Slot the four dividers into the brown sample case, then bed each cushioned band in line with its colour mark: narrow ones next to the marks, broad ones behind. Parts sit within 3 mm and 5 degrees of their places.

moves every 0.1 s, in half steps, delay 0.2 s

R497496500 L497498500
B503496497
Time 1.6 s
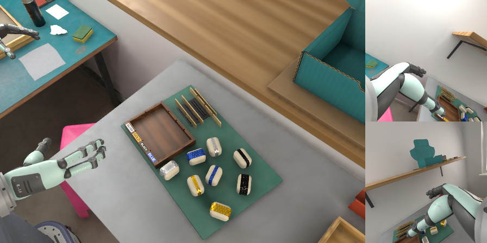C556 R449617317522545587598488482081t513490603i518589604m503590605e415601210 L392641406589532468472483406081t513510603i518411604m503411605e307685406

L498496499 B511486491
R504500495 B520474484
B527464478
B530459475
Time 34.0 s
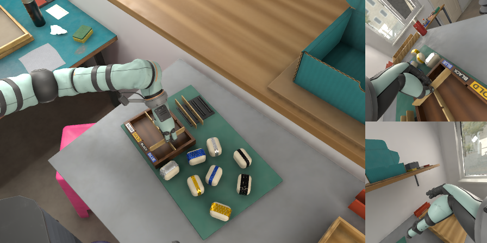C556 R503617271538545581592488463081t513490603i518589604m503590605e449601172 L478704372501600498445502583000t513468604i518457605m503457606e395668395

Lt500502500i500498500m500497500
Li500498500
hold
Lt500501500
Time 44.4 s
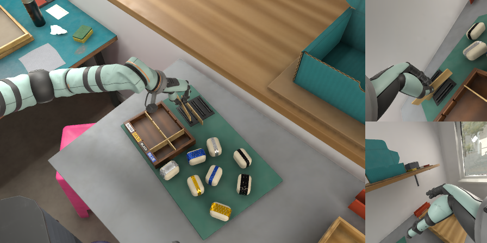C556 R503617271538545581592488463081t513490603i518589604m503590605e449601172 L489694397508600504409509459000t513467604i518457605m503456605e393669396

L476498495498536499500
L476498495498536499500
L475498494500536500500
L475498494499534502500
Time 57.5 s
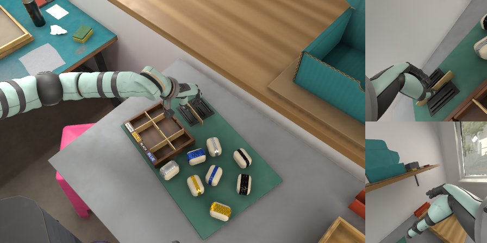C556 R503617271538545581592488463081t513490603i518589604m503590605e449601172 L497705401507600504416509447013t513474604i517448605m504448605e399668393

L497508500
L497506500
L498504499
hold
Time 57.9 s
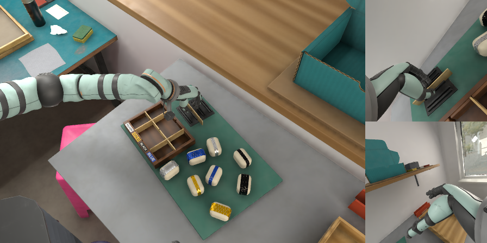C556 R503617271538545581592488463081t513490603i518589604m503590605e449601172 L497708401507600504416509447013t513474604i517448605m504448605e399669392

hold
L497496500t500498500i500503500m500503500
Lt500496500i500505500m500506500
Lt500496500i500505500
Lt500496500i500506500m500506500
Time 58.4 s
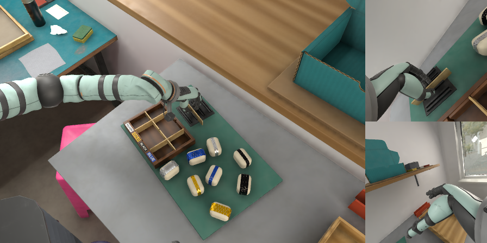C556 R503617271538545581592488463081t513490603i518589604m503590605e449601172 L497708400507600504416509447011t513473604i517449605m504449606e399669392

Lt500496500i500506500m500506500
Lt500496500
Lt500499500m500501499
Lt500495498i500505498m500502498
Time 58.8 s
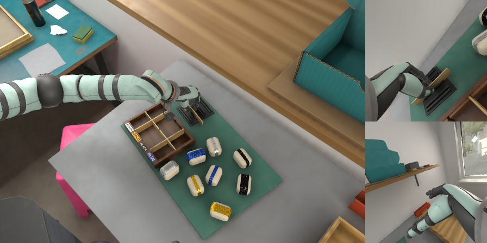C556 R503617271538545581592488463081t513490603i518589604m503590605e449601172 L497708400507600504416509447001t513469605i517455606m504456606e399669392

Lt501489495i500508496m500504497
Lt501485494i499509496m500506497
hold
Li499509496
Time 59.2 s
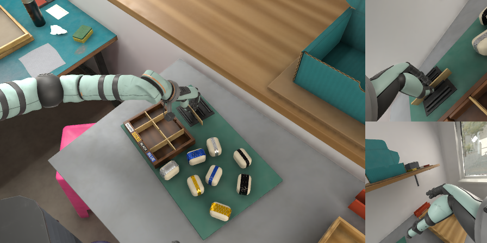C556 R503617271538545581592488463081t513490603i518589604m503590605e449601172 L497708401507600504416509447000t513468604i518457605m503457605e399669392

hold
L497492500t502487495
L497484500
L497472500
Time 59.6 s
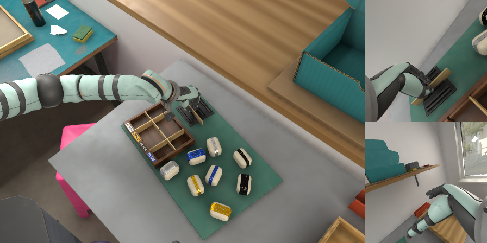C556 R503617271538545581592488463081t513490603i518589604m503590605e449601172 L497708400507600504416509447000t513467604i518457605m503457605e399669392

L497460500
L497450498500502500500
L494448495500506500500
L488460493500514500500
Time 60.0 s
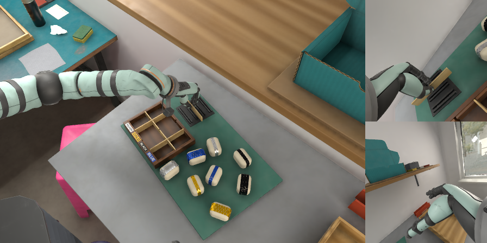C556 R503617271538545581592488463081t513490603i518589604m503590605e449601172 L496702400508600504415509447000t513468604i518457605m503457605e399668393

L483476490500522500500
L480488487500530500500
L477494483500534500500
L477496483500536500500
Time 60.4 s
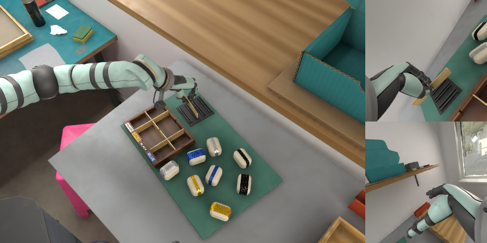C556 R503617271538545581592488463081t513490603i518589604m503590605e449601172 L494695398508600504409509459000t513468604i518457605m503457605e397665396

L476498485500536500500
L475498484500536500500
L476498482499536502500
L477498483499536502500
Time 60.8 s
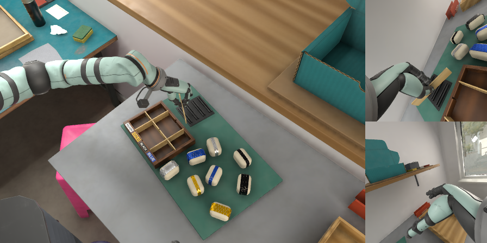C556 R503617271538545581592488463081t513490603i518589604m503590605e449601172 L489695395509600502402509485000t513468604i518457605m503457605e391665400

L476498485498536499500
L475498484498534499500
L476498482499534502500
L476498482499536502500
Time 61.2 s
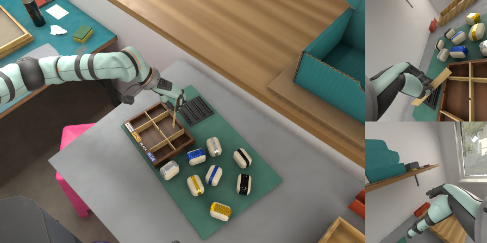C556 R503617271538545581592488463081t513490603i518589604m503590605e449601172 L485695392509600500401509509000t513468604i518457605m503457605e386664402

L477498483500536500500
L477498483500536500500
L476498482499536502500
L476498482500536500500
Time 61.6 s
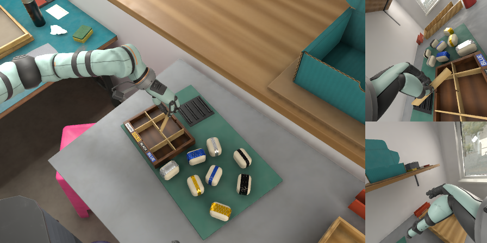C556 R503617271538545581592488463081t513490603i518589604m503590605e449601172 L480695387508600497408509539000t513468604i518457605m503457605e383663404

L477498483500536500500
L479500485499536502500
L481504486499534502500
L484510488500532500500
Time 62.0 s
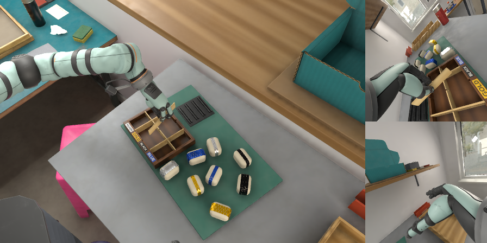C556 R503617271538545581592488463081t513490603i518589604m503590605e449601172 L475695384507600495422509562000t513468604i518457605m503457605e383663404

L489516492500530500500
L494516495500524500500
L494514498500514500500
L496508499502506501500
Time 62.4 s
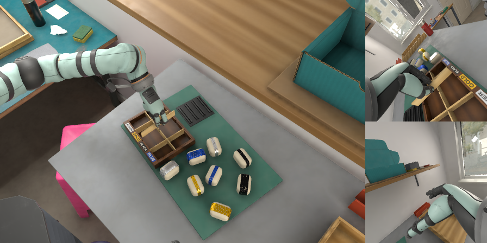C556 R503617271538545581592488463081t513490603i518589604m503590605e449601172 L472699381505600493439509579000t513468604i518457605m503457605e385664403

L497502500
L498500499500500500500
L498498499
hold
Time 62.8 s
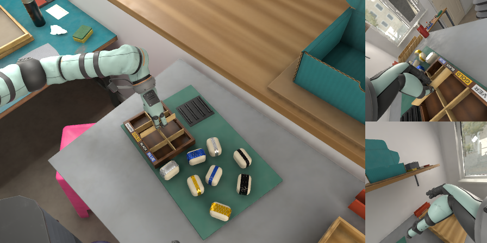C556 R503617271538545581592488463081t513490603i518589604m503590605e449601172 L472701381505600494443508582000t513468604i518457605m503457605e386664402

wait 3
L498498499
hold
L500500500503500500500
L500504500
L498504499
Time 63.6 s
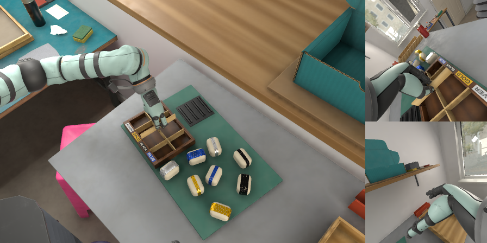C556 R503617271538545581592488463081t513490603i518589604m503590605e449601172 L472701381505600494443508582000t513468604i518457605m503457605e386664402

L498504499
L498502499
hold
hold
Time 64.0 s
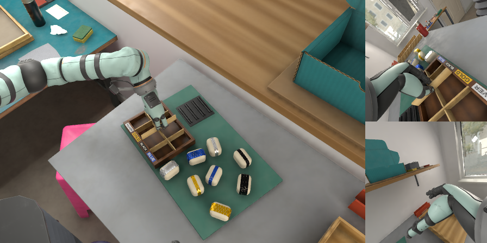C556 R503617271538545581592488463081t513490603i518589604m503590605e449601172 L472702381505600495443507582000t513468604i518457605m503457605e386665401

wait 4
L498498499500502500500
L497500498
L497502498
L498506499
L497508500
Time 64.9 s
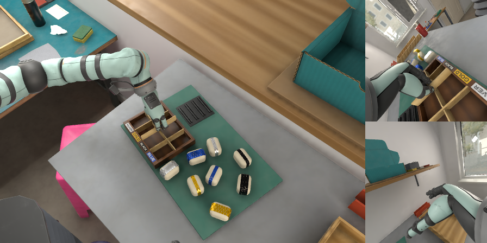C556 R503617271538545581592488463081t513490603i518589604m503590605e449601172 L472703381505600495444507582000t513468604i518457605m503457605e387665401

L497506500
hold
hold
hold
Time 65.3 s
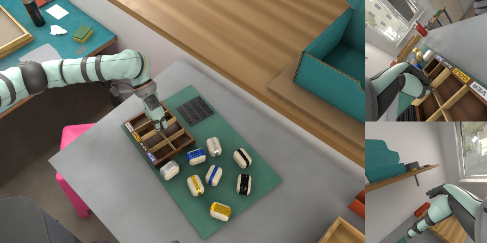C556 R503617271538545581592488463081t513490603i518589604m503590605e449601172 L472704381505600494444507582000t513467604i518457605m503457605e386666401

hold
Lt502486495i498510496
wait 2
Lt501493498i500505498m501503499
Lt501500500i501500500m500501500
Lt500501500i501499500m500499500
Lt500502500i501499500m500498500
L497502500t500503500i500498499m500498499
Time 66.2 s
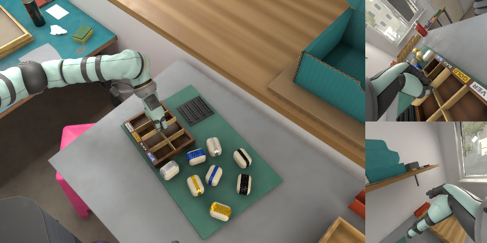C556 R503617271538545581592488463081t513490603i518589604m503590605e449601172 L472704381505600495444507582000t513468604i517456606m503456606e387666401

Lm500498499
Lt500503500
Lt500504500i500499500
L497498500
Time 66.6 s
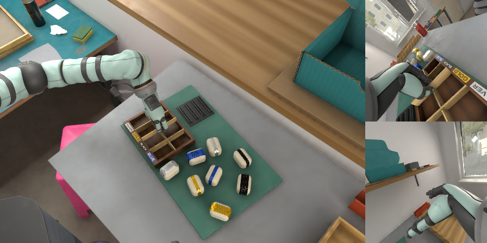C556 R503617271538545581592488463081t513490603i518589604m503590605e449601172 L472705381505600495444507582001t513468604i518455605m503454605e387666401

L497496500t500505501
L497490500
L497480500502500501500
L498478499505500504500t500498501i500504500m500504500
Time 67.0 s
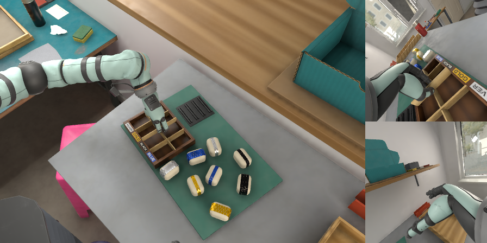C556 R503617271538545581592488463081t513490603i518589604m503590605e449601172 L472705381505600495444507582005t513471603i518454605m503453605e386666401

L498480499508500506500t500497501
L499486502513500510500t500496500i500504500m500504500
L499492502516500512500t500495500i500503500
L499496502514500511500t500494500
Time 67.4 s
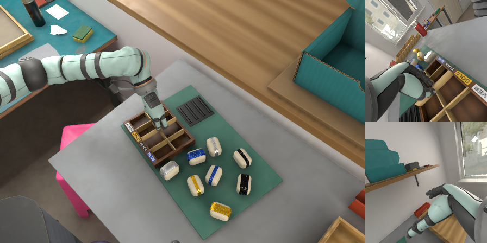C556 R503616271538545581592488463081t513490603i518589604m503590605e449601172 L472701381503600497444504582005t513472604i518455605m503455605e387663402

L499502502511500508500
L498508499506500505500t500496500
L498512499503500502500t500495498i499504498m501502499
L497516500i499503499m501502500
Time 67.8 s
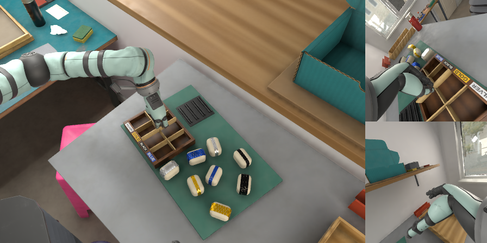C556 R503617271538545581592488463081t513490603i518589604m503590605e449601172 L472701382494599509444490582000t513467605i518458606m503458605e391660402

L497518500i500503499m500501500
L497516500i500503499
L498510499
L497510500i500504498m500501500
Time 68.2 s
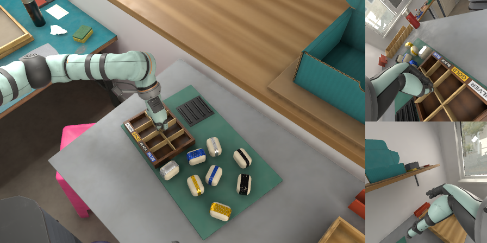C556 R503617271538545581592488463081t513490603i518589604m503590605e449601172 L471704382493599510444488582000t512466604i518458605m504459605e391661401

Lt501491498i499506498m500502500
Lt501488496i499509497m500503499
hold
hold
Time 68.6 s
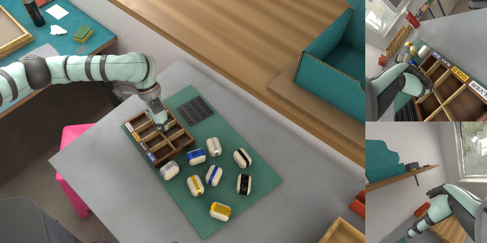C556 R503616270538545581592488463081t513490603i518589604m503590605e449601172 L472705382493599510444488582000t512467605i518459605m503460604e392661401

hold
hold
Li499507497
hold
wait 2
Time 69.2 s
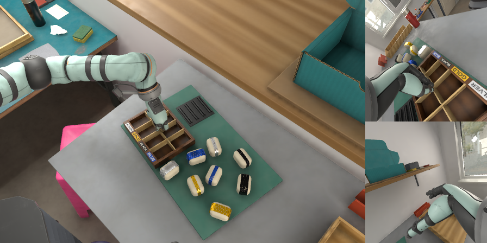C556 R503617271538545581592488463081t513490603i518589604m503590605e449601173 L472705382493599511444487582000t512466605i519460605m503461604e392661401

Lt501494498i499499500m501499500
hold
Lt501494498
Lt501492496i500501499m500501499
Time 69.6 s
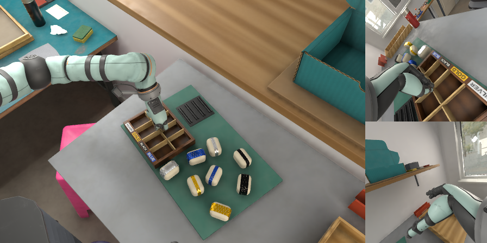C556 R503616271538545581592488463081t513490603i518589604m503590605e449601173 L471705382493599511444487582000t512466604i519462604m503461604e392661401

Lt501491496i500502499m500502499
Lt501490496
L497508500i500501499
L497500500
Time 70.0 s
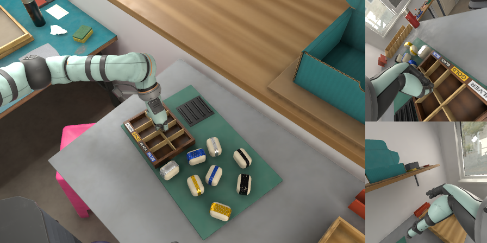C556 R503617271538545581592488463081t513490603i518589604m503590605e449601173 L472705382493599510444487582000t512467604i518462604m504460604e392661401

L497490500t500490496
L497470500t500497498i501497500m500499500
L497450500t500498499i501496501
L496452499
L497466498t500498499
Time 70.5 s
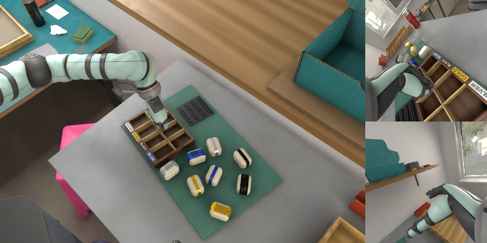C556 R504617271538545581592488463081t513490603i518589604m503590605e449601172 L472704382493599510444487582000t511466603i518462604m504460604e391660402

L500482500
L500492500
hold
L497498500
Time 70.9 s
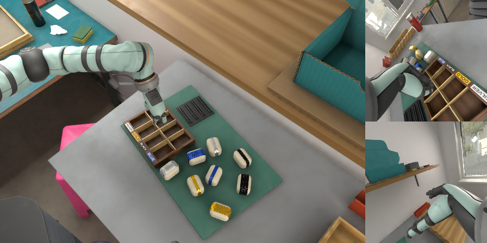C556 R503616271538545581592488463081t513490603i518589604m503590605e449601172 L471695382493599510444488582000t511467603i519460605m504459604e392656404

Li501498500
Lt500500501i501494502m500501499
Lt500512503i502481504m501507491
Lt498527503i498462502m501510475
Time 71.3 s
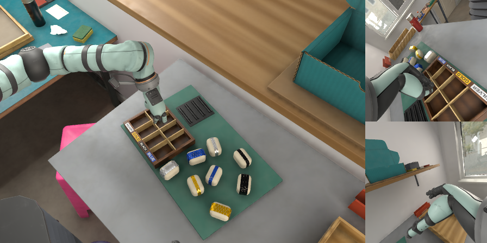C556 R503616271538545581592488463081t513490603i518589604m503590605e449601172 L471695382493599510444488582000t511467603i519460605m504459604e392656404

Lt498535500i498458498m502506467
Lt501533497i496470497m501498471
Li497481496m500494482
Lt502512497i496489496
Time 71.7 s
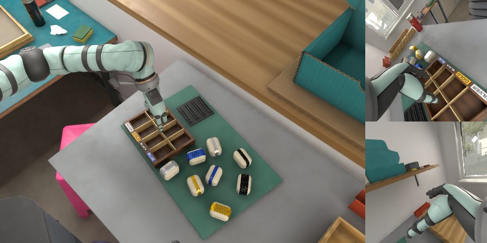C556 R503617271538545581592488463081t513490603i518589604m503590605e449601172 L472695382493599510444488582035t510494606i518425608m506469575e392656404

Lt501506499i497494498
hold
Li499498499
Lt500494501i499501500
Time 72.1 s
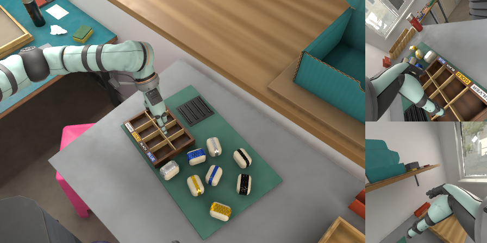C556 R503617271538545581592488463081t513490603i518589604m503590605e449601172 L471695382493599510444488582061t512511603i514412604m506463563e392656404

L504496498498496499500t501487502i499507502
L512496494496490499500t500483501i499512501
L524498491494482501500t500486500i499515501
L536500485493474500500t500489500i500512500
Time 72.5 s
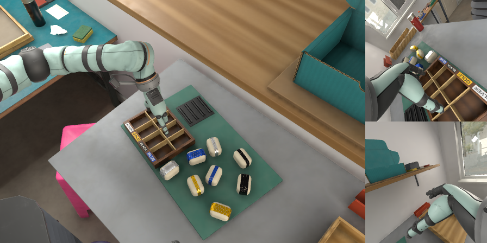C556 R503617271538545581592488463081t513490603i518589604m503590605e449601172 L472695382493599509443488581055t512506604i513413604m506463563e392656404

L543498482490470497500i500505500
L546498482488468499500i500505500
L547498483488466499500t500495500i500503500
L546498482490466497500t500499500i500501500
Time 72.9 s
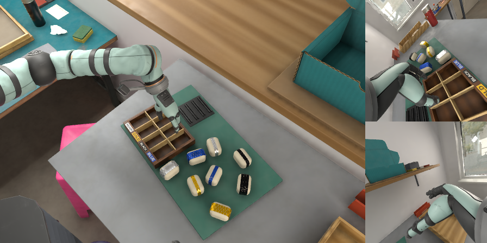C556 R503617271538545581592488463081t513490603i518589604m503590605e449601172 L481695378492600500427494568032t513490604i513428605m506463563e396657401

L546498482490468497500t500499500i500502500
L546498482488466499500t500502500
L546500482488466499500t500501500
L546500482490468497500
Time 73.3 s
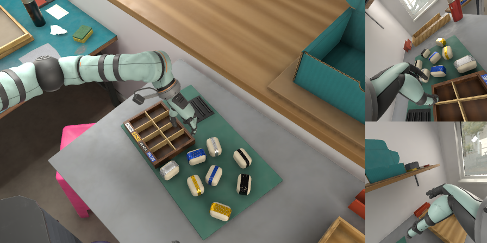C556 R503617271538545581592488463081t513490603i518589604m503590605e449601172 L492696374493599490412499548029t513488604i513431605m506463563e402658397

L546498482490466497500
L546498482488466499500
L544500480488466499500
L544498480490466497500
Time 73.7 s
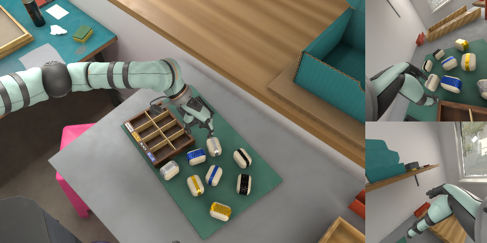C556 R503617271538545581592488463081t513490603i518589604m503590605e449601172 L503696369497598480403502524029t513489604i513432605m506463563e408659392

L546498482490466497500
L546500482488468499500
L544498480490468500500
L544500480491466498500
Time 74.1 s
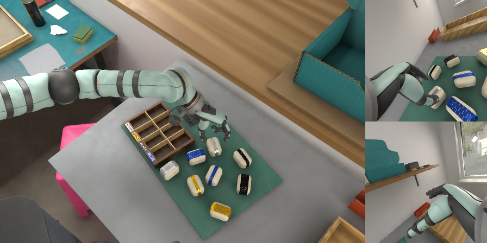C556 R503617271538545581592488463081t513490603i518589604m503590605e449601172 L512696365503596472400504501029t513489604i513432605m506463563e414658386

L543500482490466497500
L539504484488466499500
L532510487488468499500
L526514489491470498500
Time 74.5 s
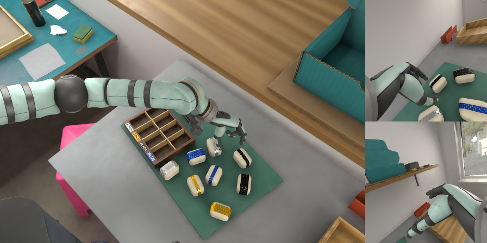C556 R503617271538545581592488463081t513490603i518589604m503590605e449601172 L524697360512593465404502473029t513489604i513432605m506463563e422657378

L517512490494476498500
L509508494496482499500
L503504500
L498498499
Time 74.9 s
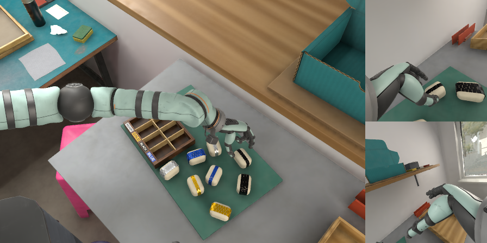C556 R503617271538545581592488463081t513490603i518589604m503590605e449601172 L530700358520590462411500454029t513489604i513432605m506463563e426656370

hold
hold
hold
L497502500
L497508498498498499500
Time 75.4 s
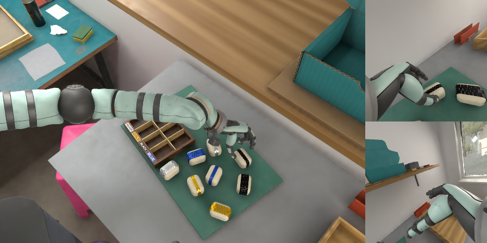C556 R503617271538545581592488463081t513490603i518589604m503590605e449601172 L531701358521590462412500452029t513489604i513432605m506463563e427656369

L498514496
L497518498t500497500i500503500
L497514498t500495500i500505500
L496510499i500505500
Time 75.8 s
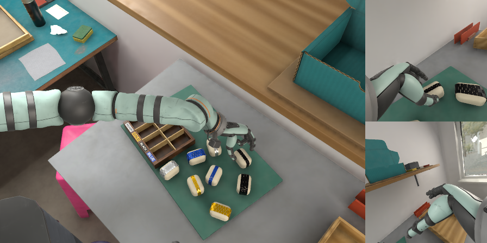C556 R503617271538545581592488463081t513490603i518589604m503590605e449601172 L531703357521590462413500451029t513489604i513432605m506463563e427657368

Lt500496500i500505500
Lt500496500i500506500
Lt500496500i500505500
Lt500499500i500502500
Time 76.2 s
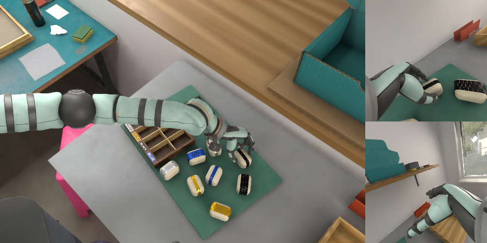C556 R503617271538545581592488463081t513490603i518589604m503590605e449601172 L531706357521590462413500451022t513485605i513437605m506463563e427658366

Lt500496499i500504499m500500498
Lm500500497
L497490500t500494499i501505499
L497480500m500500497
L496460502
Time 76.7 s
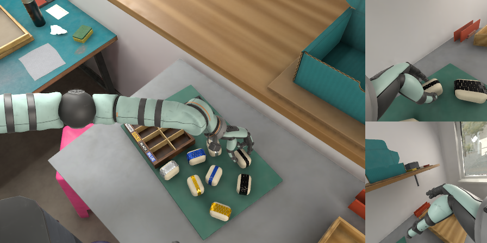C556 R503617271538545581592488463081t513490603i518589604m503590605e449601172 L531706357521590462413500451019t513483604i512440605m506463561e427658366

L494444501500502500500m500500498
L486438502500506500500
L475442507500512500500
L463460510500522500500
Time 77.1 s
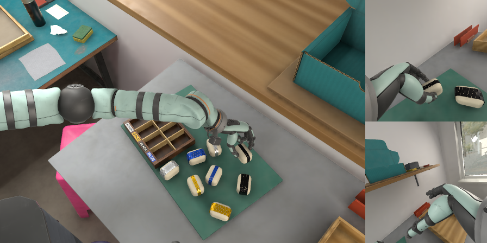C556 R503617271538545581592488463081t513490603i518589604m503590605e449601172 L531699357521590462412500452018t512482604i513440605m506463558e427656369

L451480513498530499500
L441492516498534499500
L440496518500536500500
L440498518500538500500
